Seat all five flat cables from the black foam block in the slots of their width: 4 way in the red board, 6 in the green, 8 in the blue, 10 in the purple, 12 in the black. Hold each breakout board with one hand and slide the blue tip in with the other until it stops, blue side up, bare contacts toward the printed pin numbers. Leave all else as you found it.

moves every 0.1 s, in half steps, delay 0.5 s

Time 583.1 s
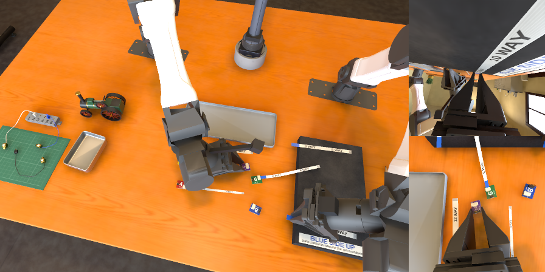C560 R526652315556583500508495400019 L547648282427565521472499404010

R509442494 L468484589501476502500
R509458495 L471488591500476500500
L470490589500476500500
L473492582500478500500
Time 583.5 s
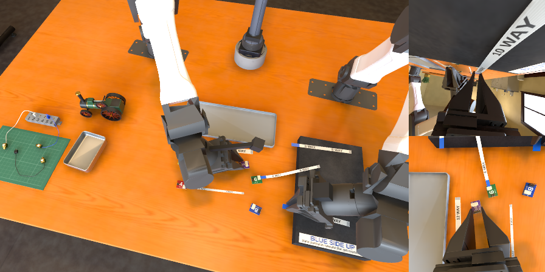C560 R525648316555584501507497400019 L544645291425565516479500402010

L476494563500482500500
L478496541500488500500
L479498516
L484500502
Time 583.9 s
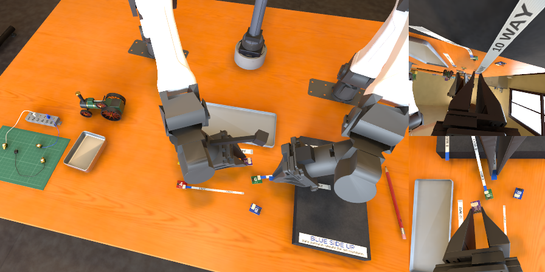C560 R526642315555583499506495400019 L538643308423564505494500400010

L489500497
hold
hold
L495500495
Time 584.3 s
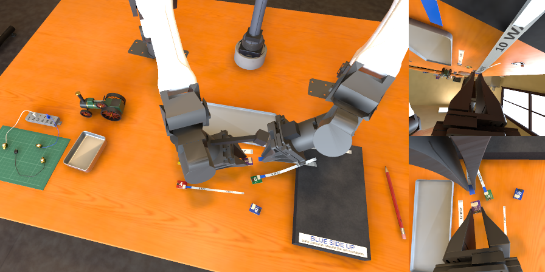C560 R526642315555583499506495400019 L533642316423564499502501400010

R504484499
R502490499498500501500 L496500499498496501500
R500496500500500500500 L497502503497494503500
R500496500 L495504504495490505500
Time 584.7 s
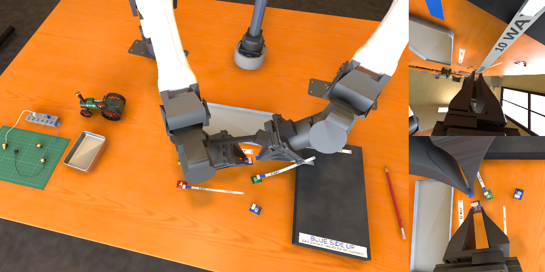C560 R526642315555583499506495400019 L533642316423564499502501400010

L493504504493488506500
L490502501493488506500
L492498500493490504500
L496498499
hold
L500498500499498502500
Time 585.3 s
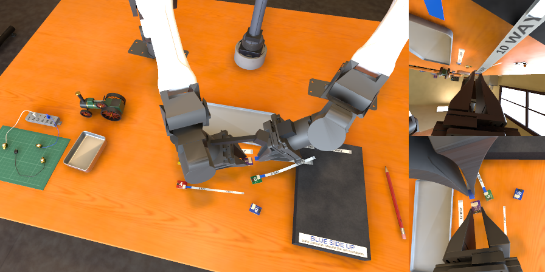C560 R526642315555583499506495400019 L532643317422562495506500400010

L501498502
hold
hold
L501498496500500500500
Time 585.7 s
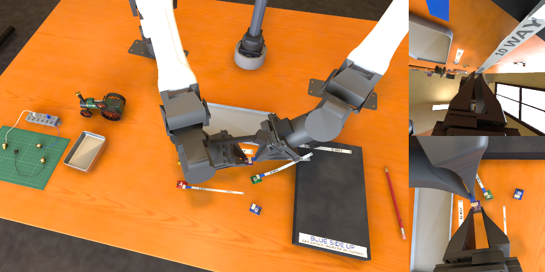C560 R526642315555583499506495400019 L530643316421561490511497401010

L500500492499502498500
L498500492499506496500
L495498491499508496500
L492498494499508498500
L489500499500506500500
